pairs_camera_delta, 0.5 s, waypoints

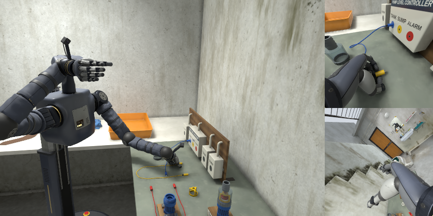R -201 -152 766, 100 0 0, 0 25 -97, 96, tips 15 -12 123, 21 106 124, 4 106 125, -13 107 122, -28 104 102. L 116 381 1437, 52 79 34, 21 27 -94, 13, tips 17 -27 106, 18 -67 108, 6 -44 74, -10 -40 66, -22 -39 59. Base. Camera 748, 2 -96 -27

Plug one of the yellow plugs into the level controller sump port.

R: position x=+0 y=+0 z=+0 | L: position x=+0 y=+1 z=+0 rotation rx=+0.1 ry=-0.1 rz=-0.1 grip=-9 thumb thumb_x=+0 thumb_y=-5 thumb_z=+0 index index_x=+1 index_y=+8 index_z=+0 little little_x=+0 little_y=+1 little_z=-1 | base forward=+0 left=+0 turn_left=+0.0
